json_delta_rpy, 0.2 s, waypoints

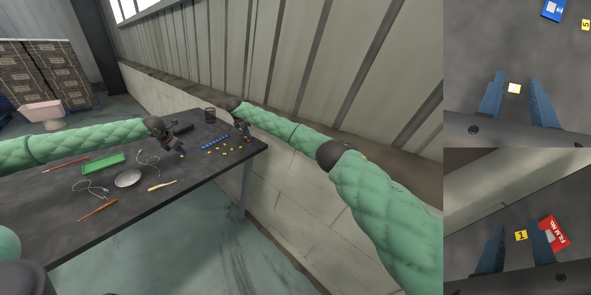R 971 76 31, 29 -37 -88, -78 -62 0, 29. L 692 379 33, 44 -21 -87, -41 -91 1, 29. Camera 149 28 484, 79 20 -57, 25 -97 0

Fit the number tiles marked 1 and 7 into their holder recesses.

{"right": {"position": {"x": -2.3, "y": 2.1, "z": -5.7}, "rotation": {"roll": -0.1, "pitch": 0.0, "yaw": 1.0}, "grip": 0.19}, "left": {"position": {"x": -0.7, "y": -0.6, "z": 0.2}}}
